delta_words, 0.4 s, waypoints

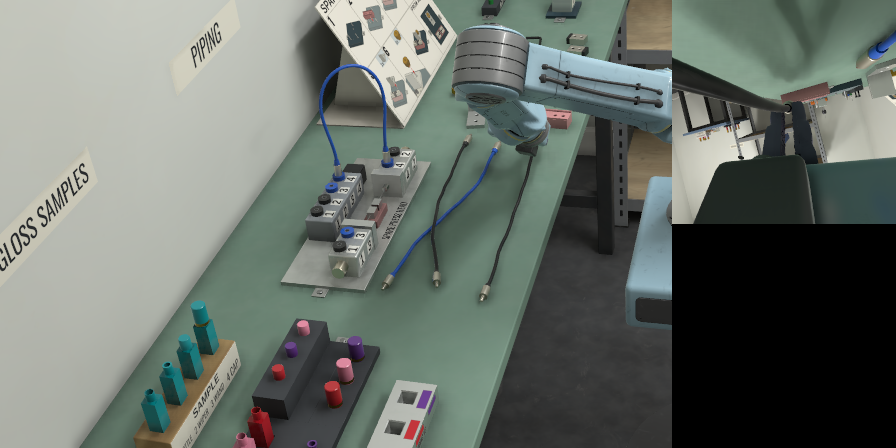R 221 1060 1806, 28 67 69, -89 -9 45, 8. Base. Camera 1901, -8 55 83, 99 15 0

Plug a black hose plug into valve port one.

R left 95 up 29 near 48 tipnear 9 cw 15 tipleft 19 close 8 B500500500
